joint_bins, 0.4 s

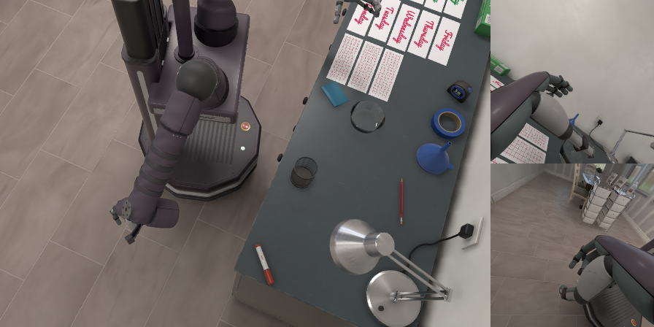R joints 54 11 -53 104 147 -55 -42, -107 -667 911, -17 -25 -95, -82 57 0, 23, tips 15 15 139, 15 70 140, 7 35 80, -9 32 70, -22 31 63. L joints 22 17 3 127 114 69 -88, 532 87 1099, 26 -97 -1, -92 -24 -30, 114, tips 15 24 137, 21 -109 141, 4 -109 141, -13 -110 136, -28 -111 118. Torso joints 488. Camera 215 -969 2271, 1 38 -92, 99 11 6

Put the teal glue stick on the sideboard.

129 130 128 126 132 125 129 51 128 128 128 128 128 128 128 128 128 128 128 128 128 128 128 128 128 128 128 128 128 128 255 128 128 128 128 128 128 128 128 128 128 128 128 128 128 128 128
